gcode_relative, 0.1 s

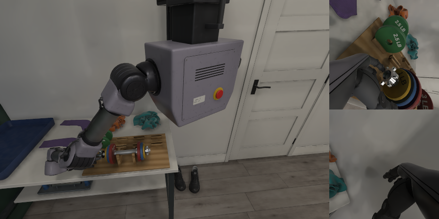R 498 -312 1232, 22 -6 -97, 97 11 21, 96, tips 15 -12 123, 26 105 124, 5 106 125, -16 106 122, -40 102 103. L 335 376 887, -35 -93 -8, -73 22 64, 51, tips 15 -1 124, 25 -92 126, 5 -43 74, -11 -40 66, -27 -38 59. Base. Camera -424 364 1590, 75 -43 -51, -51 -86 -2

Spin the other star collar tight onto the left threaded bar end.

T2 G91 G1 X0.8 Y0.0 Z10.5 A0.0 B0.0 C0.0 S52.4
